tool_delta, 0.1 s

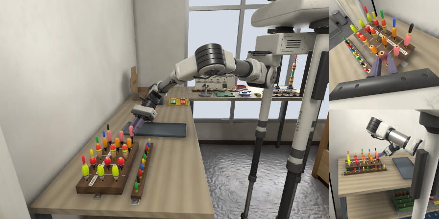R -150 354 767, -48 61 -63, -79 0 61, 17. Base. Camera 457, -1 32 95, 100 2 0

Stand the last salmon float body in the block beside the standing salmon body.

R492500507500500500495 B500500500
